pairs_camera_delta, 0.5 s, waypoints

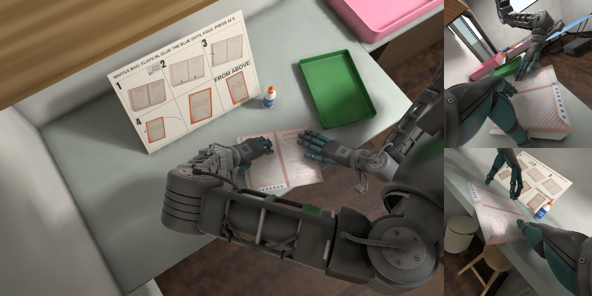R 324 40 1293, -15 23 96, -77 -64 3, 30, tips 55 104 74, 27 144 97, 4 154 102, -18 145 98. L 102 42 1220, 18 30 94, -78 62 -5, 96, tips 15 12 123, 21 -105 124, 4 -106 125, -12 -106 122. Base. Camera 2070, 0 -35 -94

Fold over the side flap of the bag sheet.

R: position x=+3 y=+4 z=+5 rotation rx=-1.6 ry=+1.8 rz=-0.8 grip=-15 thumb thumb_x=+0 thumb_y=+0 thumb_z=+0 index index_x=+0 index_y=+0 index_z=+0 middle middle_x=+0 middle_y=-17 middle_z=+15 ring ring_x=+0 ring_y=+0 ring_z=+0 | L: position x=+2 y=-2 z=+17 rotation rx=+0.0 ry=+1.0 rz=+2.0 thumb thumb_x=+0 thumb_y=+0 thumb_z=+0 middle middle_x=+0 middle_y=+0 middle_z=+0
